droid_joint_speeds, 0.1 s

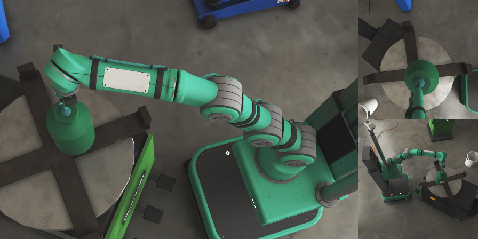R joints 22 47 -12 52 -33 101 -153, 722 -284 962, 13 -9 -99, -98 -16 -12, 0. Torso joints 378. Camera 659 246 2210, -19 -31 -93, -95 30 10

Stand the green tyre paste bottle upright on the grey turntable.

[-0.17, 0.45, -0.02, -0.60, -0.11, 0.21, -0.20, 1.00, 0.000]
